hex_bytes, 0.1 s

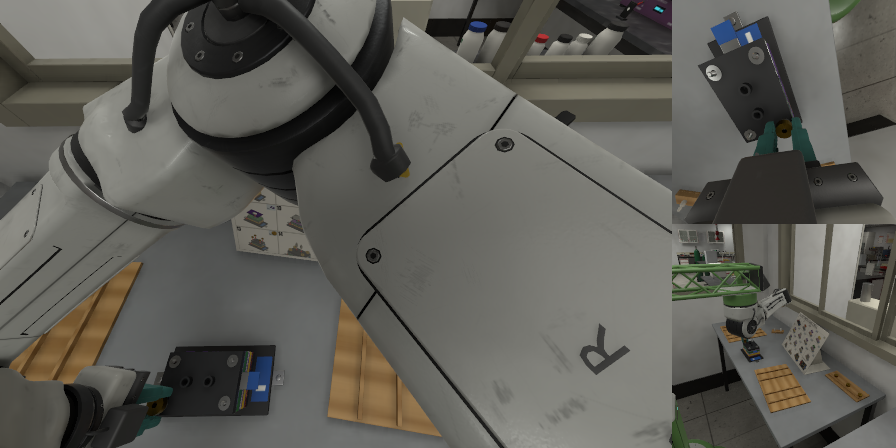R -268 424 -52, 0 100 0, -14 0 -99, 23. Base. Camera 527, 0 85 52, 100 0 0

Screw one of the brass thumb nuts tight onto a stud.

8008008007FE800AA6FFF800800800
